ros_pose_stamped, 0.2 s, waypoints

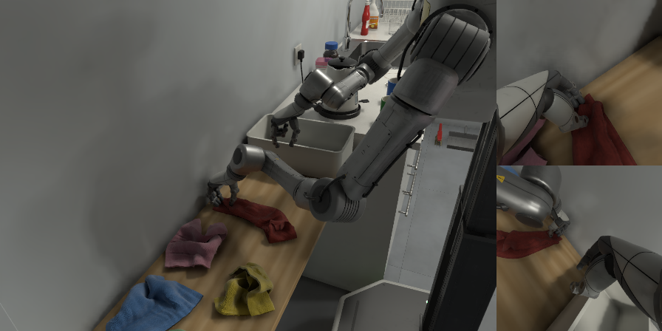R 500 -81 163, 0 0 -100, 94 35 0, 17, tips 15 28 134, 16 75 136, 7 47 80, -11 44 71. L 651 107 18, -1 -1 -100, -100 6 1, 26, tips 15 -29 134, 25 -71 135, 6 -72 135, -11 -70 131. Camera 139 1014 818, 35 -77 -54, -92 -38 -6
right_pose: {position: {x: 0.4996, y: -0.0806, z: 0.1634}, orientation: {x: -0.571, y: -0.821, z: 0.000, w: 0.002}}
right_gripper: {position: 0.0172}
right_thumb: {thumb_x: 0.0148, thumb_y: 0.0277, thumb_z: 0.1342}
right_index: {index_x: 0.0164, index_y: 0.0751, index_z: 0.1361}
right_middle: {middle_x: 0.0067, middle_y: 0.0471, middle_z: 0.0805}
right_ring: {ring_x: -0.0109, ring_y: 0.0437, ring_z: 0.0712}
left_pose: {position: {x: 0.6508, y: 0.1065, z: 0.0181}, orientation: {x: 0.687, y: -0.727, z: 0.001, w: 0.005}}
left_gripper: {position: 0.0263}
left_thumb: {thumb_x: 0.0151, thumb_y: -0.0293, thumb_z: 0.1340}
left_index: {index_x: 0.0247, index_y: -0.0713, index_z: 0.1349}
left_middle: {middle_x: 0.0065, middle_y: -0.0725, middle_z: 0.1349}
left_ring: {ring_x: -0.0111, ring_y: -0.0702, ring_z: 0.1314}

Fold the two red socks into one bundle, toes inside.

right_pose: {position: {x: 0.5000, y: -0.0807, z: 0.1634}, orientation: {x: -0.571, y: -0.821, z: 0.001, w: 0.002}}
right_gripper: {position: 0.0176}
right_thumb: {thumb_x: 0.0147, thumb_y: 0.0279, thumb_z: 0.1342}
right_index: {index_x: 0.0160, index_y: 0.0755, index_z: 0.1360}
right_middle: {middle_x: 0.0067, middle_y: 0.0471, middle_z: 0.0797}
right_ring: {ring_x: -0.0110, ring_y: 0.0437, ring_z: 0.0713}
left_pose: {position: {x: 0.6490, y: 0.1072, z: 0.0161}, orientation: {x: 0.687, y: -0.726, z: 0.002, w: 0.003}}
left_gripper: {position: 0.0198}
left_thumb: {thumb_x: 0.0161, thumb_y: -0.0333, thumb_z: 0.1339}
left_index: {index_x: 0.0247, index_y: -0.0690, index_z: 0.1353}
left_middle: {middle_x: 0.0065, middle_y: -0.0685, middle_z: 0.1349}
left_ring: {ring_x: -0.0111, ring_y: -0.0672, ring_z: 0.1314}
